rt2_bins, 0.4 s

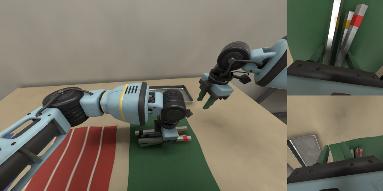R 501 -270 969, 1 0 -100, -99 -10 -1, 40. L 393 -85 867, 0 0 -100, -100 -9 0, 66. Base. Head 0 43. Camera 207 0 1287, 73 0 -68, 0 -100 0

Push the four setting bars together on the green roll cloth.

0 128 128 128 128 128 128 163 128 128 128 128 128 128 115 128 128 128 128 128
